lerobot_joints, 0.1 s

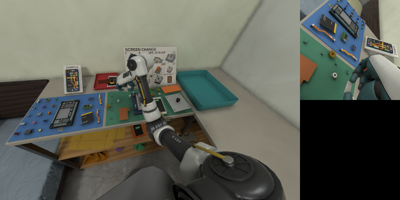R joints 50 7 104 38 -113 -46, 583 -185 107, 20 -9 -98, 43 90 1, 10, tips 17 29 107, 18 64 108, 6 44 66, -10 42 59, -22 41 54. Torso joints 231. Base. Head -32 40. Camera 134 -47 522, 55 -40 -73, -52 -85 7
{"j1.pos": 49.7, "j2.pos": 6.5, "j3.pos": 104.1, "j4.pos": 38.1, "j5.pos": -113.1, "j6.pos": -46.4, "grip.pos": 11, "thumb_x.pos": 17.5, "thumb_y.pos": 28.9, "thumb_z.pos": 106.8, "index_x.pos": 17.6, "index_y.pos": 63.6, "index_z.pos": 108.0, "middle_x.pos": 6.2, "middle_y.pos": 44.4, "middle_z.pos": 66.3, "ring_x.pos": -10.0, "ring_y.pos": 41.7, "ring_z.pos": 59.4, "little_x.pos": -21.6, "little_y.pos": 40.8, "little_z.pos": 53.7, "t1.pos": 230.6, "forward.pos": 0.0, "left.pos": 0.0, "turn_left.pos": 0.0, "pan.pos": -31.6, "tilt.pos": 40.0}

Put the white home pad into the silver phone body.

{"j1.pos": 42.0, "j2.pos": 16.3, "j3.pos": 119.2, "j4.pos": 48.5, "j5.pos": -112.9, "j6.pos": -42.1, "grip.pos": 0, "thumb_x.pos": 17.4, "thumb_y.pos": 31.4, "thumb_z.pos": 105.4, "index_x.pos": 17.9, "index_y.pos": 59.7, "index_z.pos": 106.3, "middle_x.pos": 6.2, "middle_y.pos": 44.5, "middle_z.pos": 66.3, "ring_x.pos": -10.5, "ring_y.pos": 41.4, "ring_z.pos": 60.1, "little_x.pos": -20.8, "little_y.pos": 40.0, "little_z.pos": 54.4, "t1.pos": 230.6, "forward.pos": 0.0, "left.pos": 0.1, "turn_left.pos": 0.0, "pan.pos": -31.4, "tilt.pos": 40.0}
